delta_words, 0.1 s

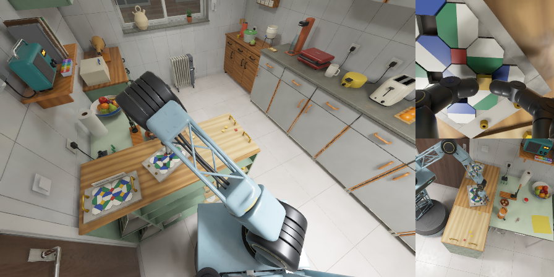R -258 866 587, 0 100 0, -6 0 100, 13, tips 0 -20 158, 30 115 165, 0 16 160, -30 114 166. Base. Camera 908, 0 79 62, 100 0 0

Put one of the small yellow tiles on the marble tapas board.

R right 1 down 3 close 13t500502499i500501499m500498499r500502499 B500500500
